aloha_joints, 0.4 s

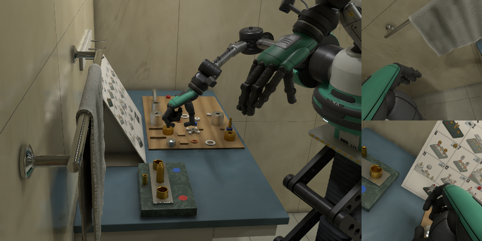R joints 112 93 -113 128 54 -54 67, 467 -333 100, 5 18 -98, 96 -30 0, 18, tips 16 24 106, 17 69 106, 6 44 73, -10 40 65, -21 39 59. L joints 99 40 -46 93 62 -108 37, 560 206 402, 0 0 -100, -100 0 0, 96, tips 15 12 123, 21 -106 124, 4 -106 125, -13 -107 122, -28 -104 102. Torso joints 213. Base. Camera 1053 780 669, -43 -81 -39, -89 45 5
[1.730, 0.699, -0.800, 1.618, 1.084, -1.877, 0.651, 1.00, 0.015, 0.012, 0.123, 0.021, -0.106, 0.124, 0.004, -0.106, 0.125, -0.013, -0.107, 0.122, -0.028, -0.104, 0.102, 1.952, 1.621, -1.979, 2.226, 0.948, -0.941, 1.177, 0.18, 0.016, 0.024, 0.106, 0.017, 0.069, 0.106, 0.006, 0.044, 0.073, -0.010, 0.040, 0.065, -0.021, 0.039, 0.059, 0.213, 0.000, 0.000, 0.000]

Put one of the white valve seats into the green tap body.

[1.732, 0.699, -0.800, 1.620, 1.084, -1.879, 0.652, 1.00, 0.015, 0.012, 0.123, 0.021, -0.106, 0.124, 0.004, -0.106, 0.125, -0.013, -0.107, 0.122, -0.028, -0.104, 0.102, 1.989, 2.013, -1.969, 2.263, 1.168, -0.871, 0.730, 0.20, 0.016, 0.022, 0.106, 0.017, 0.071, 0.108, 0.006, 0.044, 0.074, -0.010, 0.040, 0.066, -0.021, 0.039, 0.059, 0.213, 0.000, 0.000, 0.000]
